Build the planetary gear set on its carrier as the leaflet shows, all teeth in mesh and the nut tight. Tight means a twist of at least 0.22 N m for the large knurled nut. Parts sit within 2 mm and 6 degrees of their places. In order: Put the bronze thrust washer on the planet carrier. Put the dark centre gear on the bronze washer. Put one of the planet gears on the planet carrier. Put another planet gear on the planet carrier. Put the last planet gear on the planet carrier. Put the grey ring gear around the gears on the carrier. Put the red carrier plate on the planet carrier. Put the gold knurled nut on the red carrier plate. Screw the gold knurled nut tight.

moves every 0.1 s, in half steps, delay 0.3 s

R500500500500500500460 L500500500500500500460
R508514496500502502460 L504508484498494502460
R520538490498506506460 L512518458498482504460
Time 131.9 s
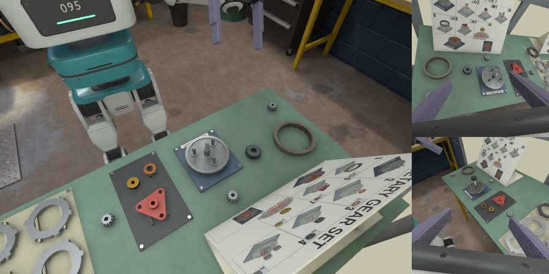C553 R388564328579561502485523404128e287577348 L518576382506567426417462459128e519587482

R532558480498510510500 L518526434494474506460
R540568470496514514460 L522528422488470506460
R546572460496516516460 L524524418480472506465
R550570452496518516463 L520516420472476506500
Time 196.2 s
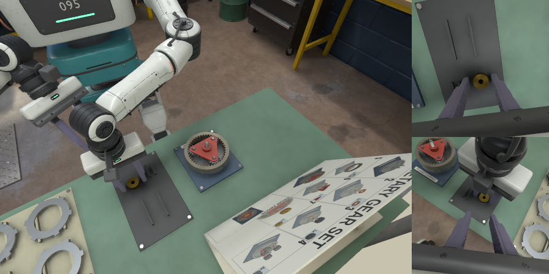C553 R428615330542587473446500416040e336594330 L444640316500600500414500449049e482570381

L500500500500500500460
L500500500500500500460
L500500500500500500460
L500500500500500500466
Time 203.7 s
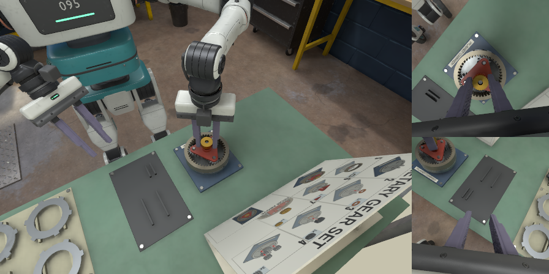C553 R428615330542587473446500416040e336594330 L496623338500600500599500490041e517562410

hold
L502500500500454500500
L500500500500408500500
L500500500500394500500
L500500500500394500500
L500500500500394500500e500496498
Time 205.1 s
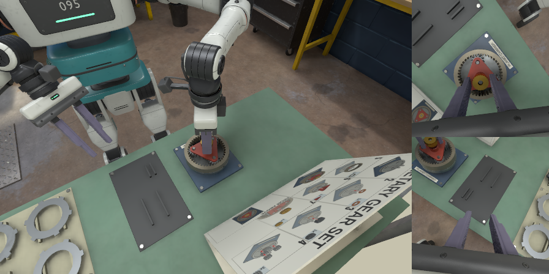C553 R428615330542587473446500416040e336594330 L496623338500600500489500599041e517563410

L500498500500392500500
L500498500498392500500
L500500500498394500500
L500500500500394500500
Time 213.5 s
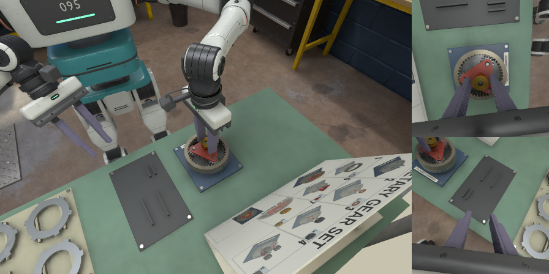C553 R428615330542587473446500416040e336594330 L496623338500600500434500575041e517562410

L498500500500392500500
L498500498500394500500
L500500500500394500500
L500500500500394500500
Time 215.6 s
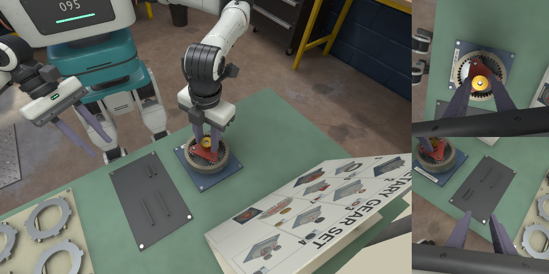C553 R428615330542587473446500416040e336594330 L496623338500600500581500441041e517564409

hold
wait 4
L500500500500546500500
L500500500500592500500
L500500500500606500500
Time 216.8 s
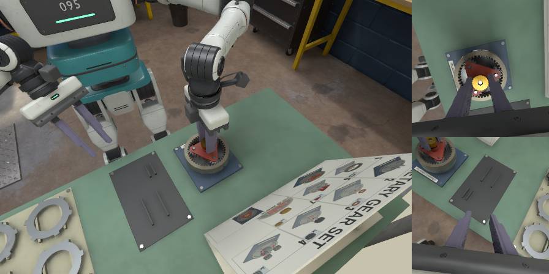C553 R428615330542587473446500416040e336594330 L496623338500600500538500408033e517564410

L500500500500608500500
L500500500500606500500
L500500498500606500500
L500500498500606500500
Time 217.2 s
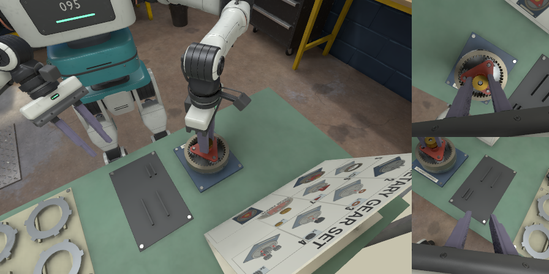C553 R428615330542587473446500416040e336594330 L496624338500600500458500409033e517564410

L500500500500608500500
L500500500500608500500e502492502
L500500500500606500500
L500500498500606500500
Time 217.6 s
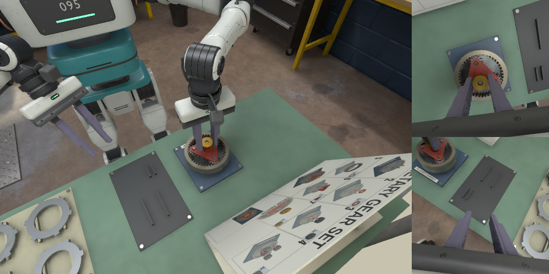C553 R428615330542586473446500416040e336594330 L496624338500600500405500468033e517564410

L500500498500606500500
L500500500500608500500
L500500500500608500500
L500500500500606500500
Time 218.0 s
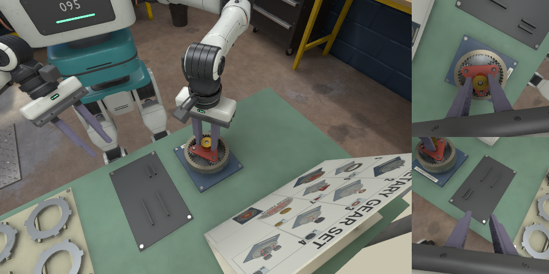C553 R428615330542587473446500416040e336594330 L496624338500600500412500548033e517563410

L500500500500606500500
L500500498500608500500
L500500498500608500500
L500500500500606500500
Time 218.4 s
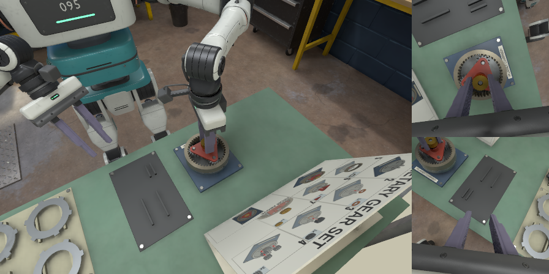C553 R428615330542587473446500416040e336594330 L496624338500600500476500597033e517563410

L500500500500606500500
L500500500500606500500
L500500500500606500500
L500500500500608500500
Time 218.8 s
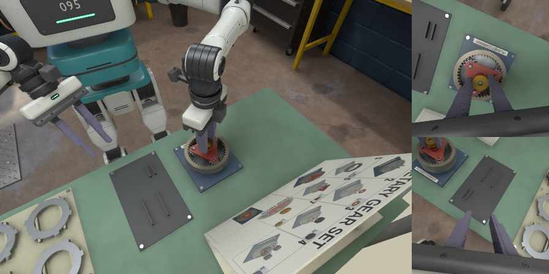C553 R428615330542586473446500416040e336594330 L496624338500600500554500584033e517563410

L500500500500600500500
L500500498500560500500
L500500500500520500500
hold
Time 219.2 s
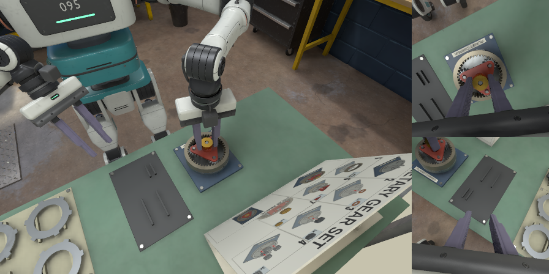C553 R428615330542587473446500416040e336594330 L496624338500600500599500517033e517563410

hold
L500500500500500500510
L500500498500500500508
hold
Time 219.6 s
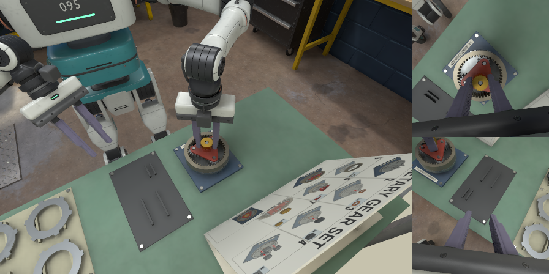C553 R428615330542587473446500416040e336594330 L496624338500600500599500490033e517563410

hold
hold
hold
hold
hold
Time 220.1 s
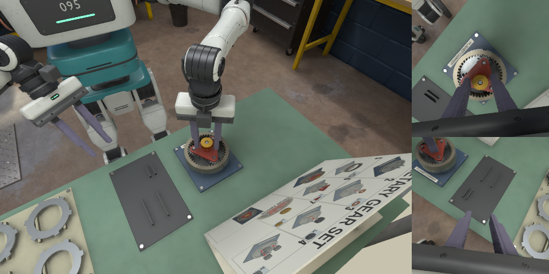C553 R428615330542587473446500416040e336594330 L496624337500600500599500490041e517563409

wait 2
L500500502500454500500e504494502
L500500502500408500500
L502500500500396500500
L502500498500394500500
L500500500500392500500
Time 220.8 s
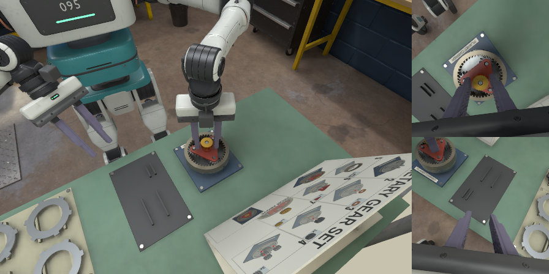C553 R428615330542587473446500416040e336594330 L496624338500600500599500514041e517563410

L498500500500394500500
L500500500500394500500
L500500500500394500500
L500500500500394500500
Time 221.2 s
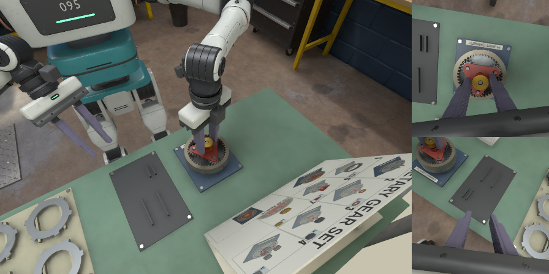C553 R428615330542587473446500416040e336594330 L496624338500600500565500576041e517563410

L500500500500392500500
L500500500500392500500e502494502
L500500500500394500500
L500500500500394500500
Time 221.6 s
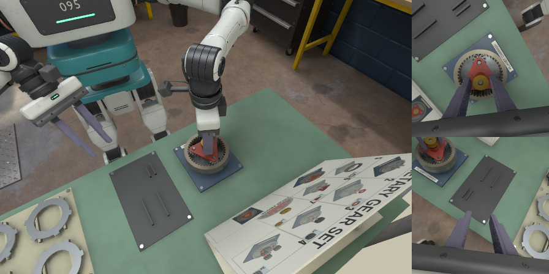C553 R428615330542587473446500416040e336594330 L496624338500600500489500599041e517563410

L500500500500394500500
L500500500500394500500
L500500500500392500500
L500500500500392500500
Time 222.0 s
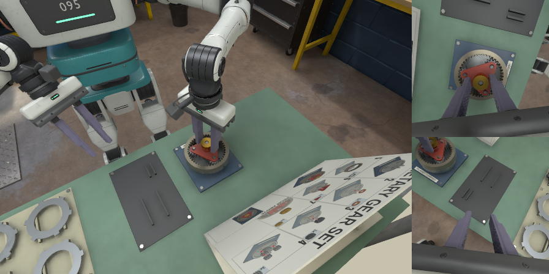C553 R428615330542587473446500416040e336594330 L496624338500600500414500551041e517563410

L500500500500394498500
L500500500500394498500
L500500500500394500500
L500500500500394500500
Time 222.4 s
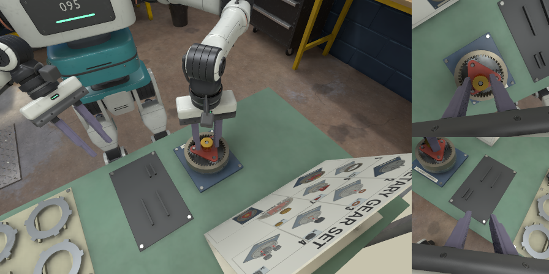C553 R428615330542587473446500416040e336594330 L496624338500600500402500481041e517563410

L500500500500394500500
L500500500500394500500
L500500500500392500500e502492502
L500500500500392500500
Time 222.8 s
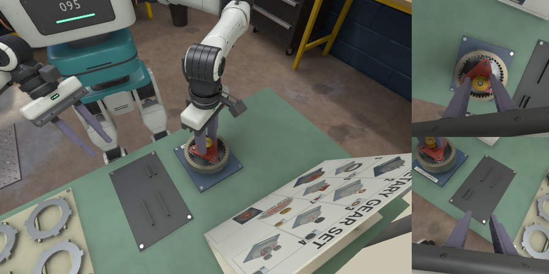C553 R428615330542587473446500416040e336594330 L496624338500600500456500410041e517564409

L500500500500394500500
L500500500500394500500
L500500500500400500500
L500500500502438500500
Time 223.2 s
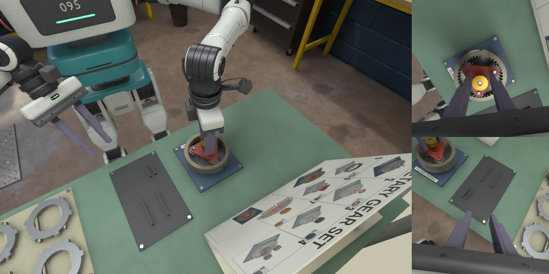C553 R428615330542587473446500416040e337594330 L496624338500600500536500407041e517563410

hold
L500500500500498500500
hold
hold
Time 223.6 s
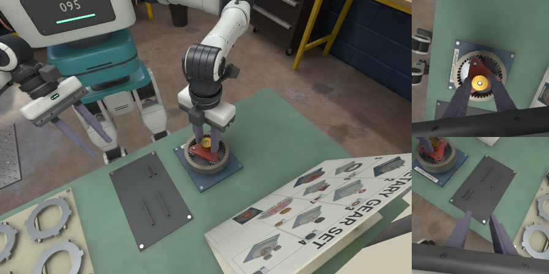C553 R428615330542587473446500416040e337594330 L497624338500600500581500441041e517563409

L500500500500500500460
hold
hold
hold
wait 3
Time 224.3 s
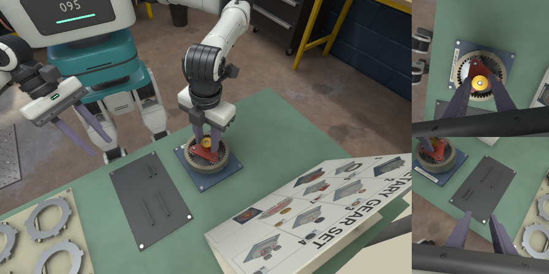C553 R428615330542587473446500416040e337594330 L496624338500600500581500442041e517563410

hold
L500500500500546500500
L500500500500592500500
L500500500500606500500
L500500500500606500500
L502500498500608500500
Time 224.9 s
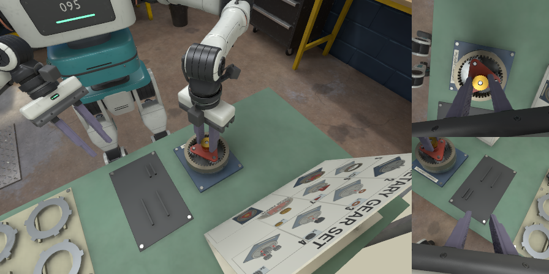C553 R428615330542586473446500416040e337594330 L496624338500600500572500431033e517563410

L502500498500608500500
L502500498500606500500
L500500500500606500500
L500500500500606500500
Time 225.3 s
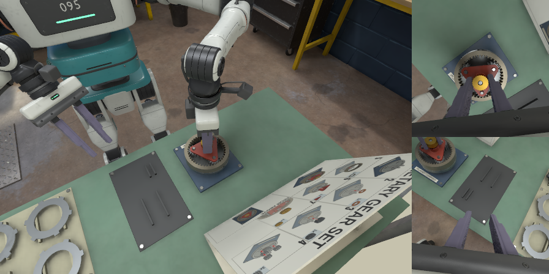C553 R428615330542586473446500416040e337594330 L496624338500600500498500400033e517563409

L500500498500606500500
L500500498500608500500
L500500498500608500500
L500500498500606500500
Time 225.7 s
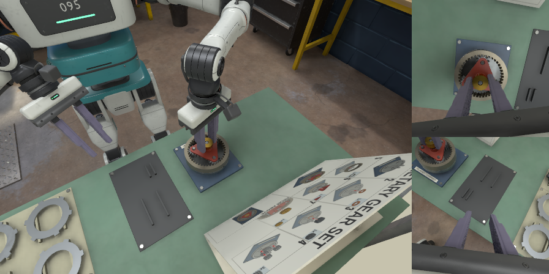C553 R428615330542587473446500416040e337594330 L496624338500600500426500433033e517563410

L500500500500606500500
L500500498500608500500
L500500498500608500500
L500500498500606500500e500492498
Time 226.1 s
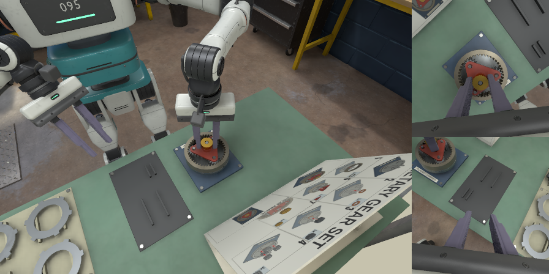C553 R428615330542587473446500416040e337594330 L496624338500600500400500499033e517564410

L500500498500606500500
L500500500500608500500
L500500500500608500500
L500500500500606500500
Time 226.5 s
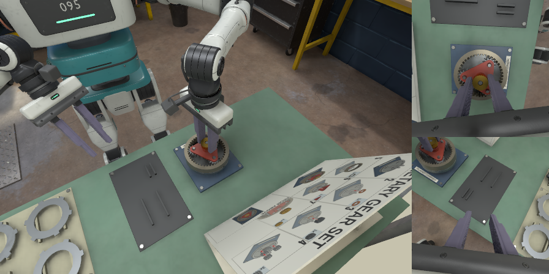C553 R428615330542586473446500416040e337594330 L496624338500600500439500579033e517563410

L500500498502606500500
L500500498502606500500
L500500500500606500500
L500500500500608500500
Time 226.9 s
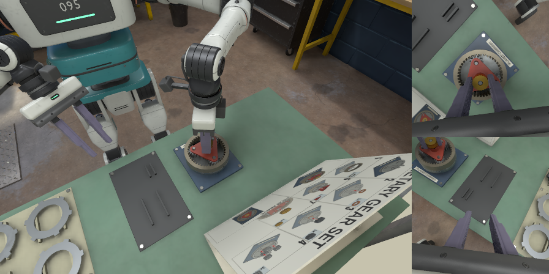C553 R428615330542587473446500416040e336594330 L496624338500600500516500599033e517563410

L500500500500608500500
L500500500500606500500
L500500500500600500500
L500500500500562500500
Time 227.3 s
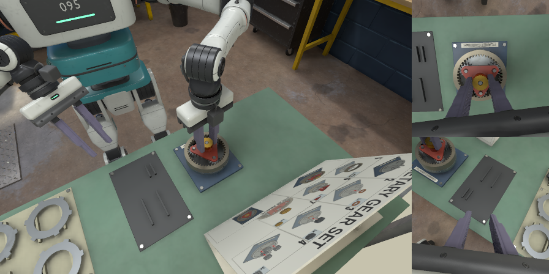C553 R428615330542587473446500416040e336594330 L496624338500600500583500555033e517563410

L500500500500520500500
hold
hold
L500500500500500500510
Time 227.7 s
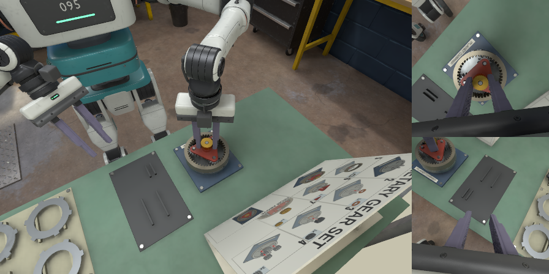C553 R428615330542587473446500416040e336594330 L496624338500600500600500491033e517563410

L500500500500500500508
hold
hold
hold
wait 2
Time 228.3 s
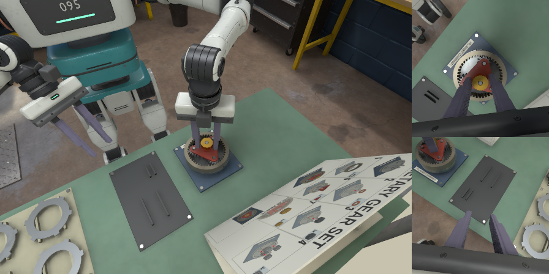C553 R428615330542587473446500416040e336594330 L496624338500600500599500490039e517563410

hold
L500500500500456500500
L500500500500410500500
L500500500500396500500e502494500
L500500500500396500500
L500500500500394500500
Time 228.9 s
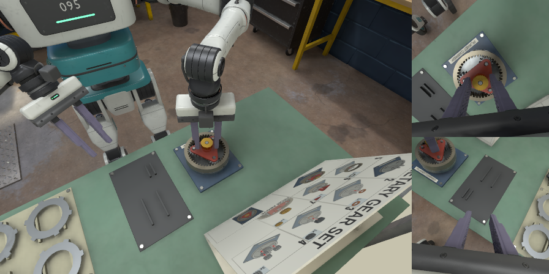C553 R428615330542587473446500416040e336594330 L496624338500600500599500514041e517563410

L500500498500394500500
L500500498500396500500
L500500500500396500500
L500500502500394500500
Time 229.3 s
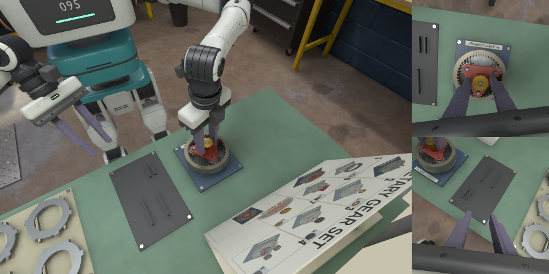C553 R428615330542586473446500416040e336594330 L496624338500600500566500575041e517562410

L500500500500394500500
L500500500500396500500
L500500500500396500500
L500500500498396500500
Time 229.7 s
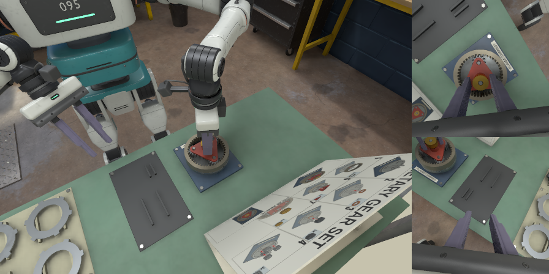C553 R428615330542587473446500416040e336594330 L496624338500600500481500598041e517563409

L502502500498396500500
L502502500500394500500e502494502
L500500500500394500500
L498498500500396500500
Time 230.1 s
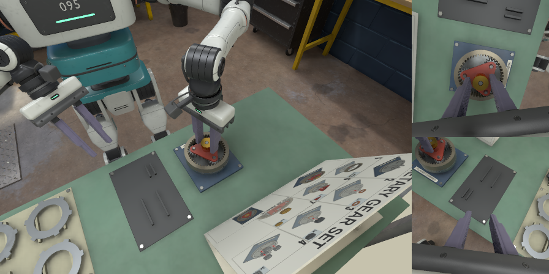C553 R428615330542587473446500416040e336594330 L496624338500600500416500555041e517563410

L500500500500396500500
L500500500500394500500
L500500500500394500500
L500500500500396500500
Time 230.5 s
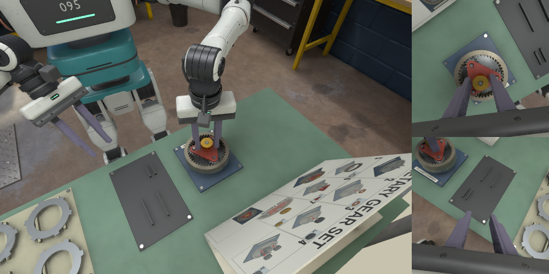C553 R428615330542587473446500416040e336594330 L496624338500600500403500477041e517563410

L500500500500404500500
L500500500500440500500
hold
hold
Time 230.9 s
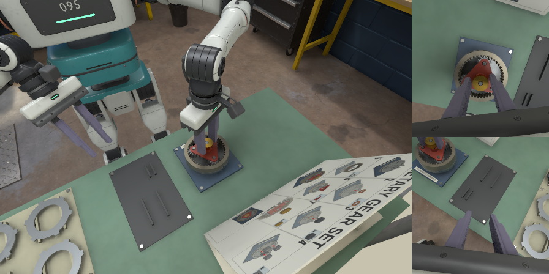C553 R428615330542587473446500416040e337594330 L497624338500600500449500414041e517563410

L500500500500500500500
hold
hold
L500500500500500500460
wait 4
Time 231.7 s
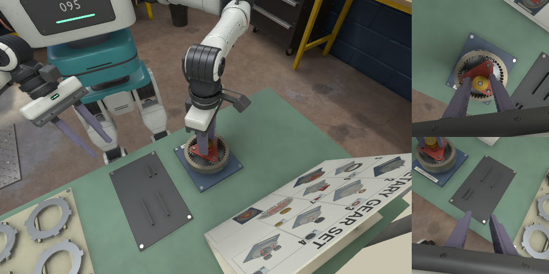C553 R428615330542587473446500416040e337594330 L496624338500600500465500406041e517564410

hold
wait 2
L500500500500544500500
L500500500500588500500
L500500500500600500500
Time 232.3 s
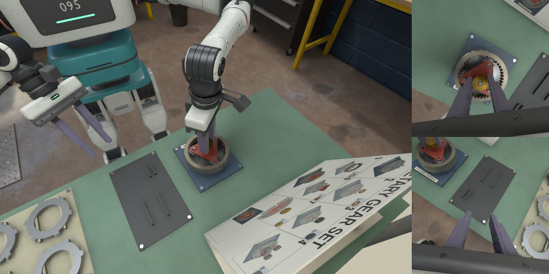C553 R428615330542587473446500416040e337594330 L497624338500600500465500406032e517564410

L500500500500602500500
L500500500500602500500
L500500500500602500500
L500500500500602500500
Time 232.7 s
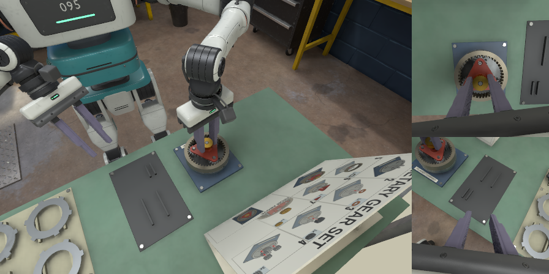C553 R428615330542587473446500416040e337594330 L496624338500600500417500445032e517564410

L500500500500602500500
L500500500500602500500
L502500500500600500500
L502500500500600500500
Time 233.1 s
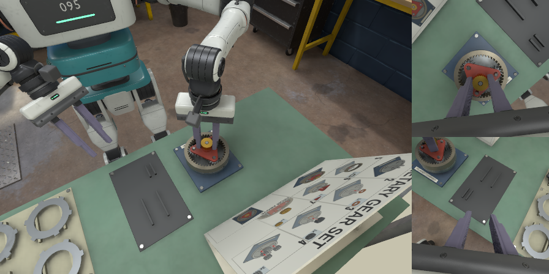C553 R428615330542587473446500416040e337594330 L496624338500600500402500520032e517564410

L502500500500602500500e500492498
L502500500500602500500
L502500500500600500500
L502500500500590500500
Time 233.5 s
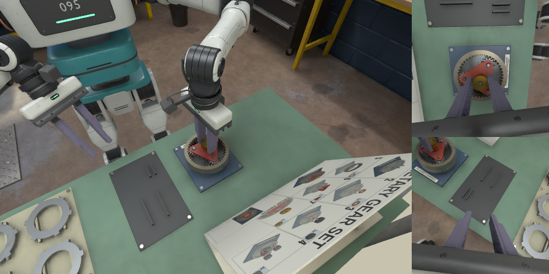C553 R428615330542586473446500416040e337594330 L496624338500600500444500583032e517564410

L502500500500576500500
L502500498500564500500
L502500498500558500500
L502500498500552500500
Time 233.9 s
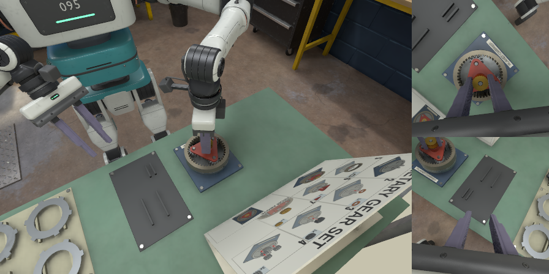C553 R428615330542586473446500416040e336594330 L496624338500600500513500599032e517563410

L502500498500546500500
L502500498500542500500
L502500498500536500500
L502500498500522500500
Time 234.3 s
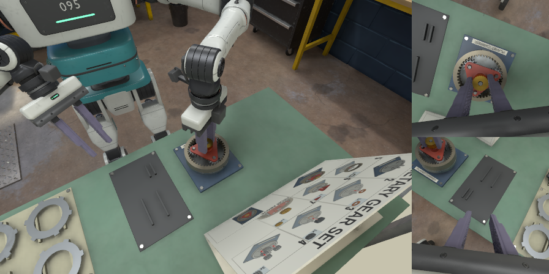C553 R428615330542586473446500416040e336594330 L496624338500600500553500585032e517563410

hold
hold
L500500500500502500510
L500500500500502500508
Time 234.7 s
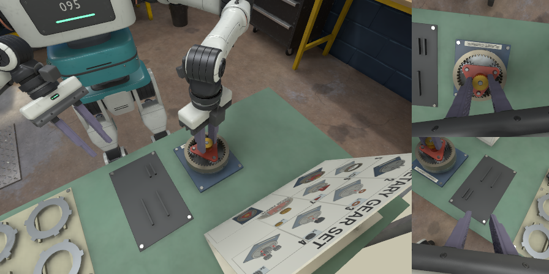C553 R428615330542587473446500416040e336594330 L496624338500600500569500573033e517563410

hold
hold
hold
hold
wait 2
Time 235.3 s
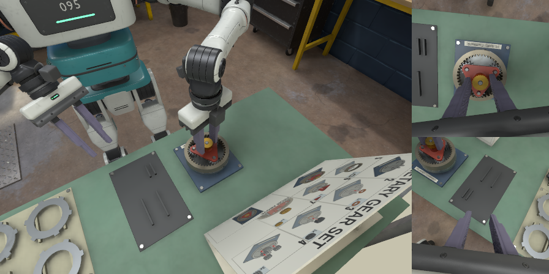C553 R428615330542587473446500416040e336594330 L496624338500600500569500572041e517563410

L500474500
L500448500498500498500
L500434500486500494500
L498434504476500490500
L494438516472500490500
L490446528470500490500
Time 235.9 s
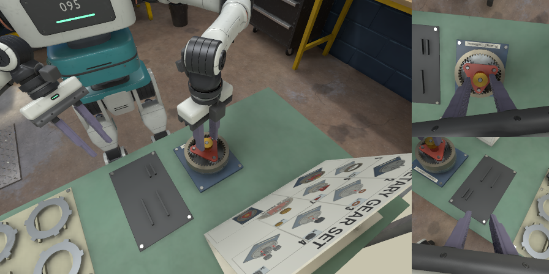C553 R428615330542587473446500416040e336594330 L496619338500600500569500572041e517560410

L486462540470500488500
L480474546470500488500
L480484550472500490500
L482492546476502492500
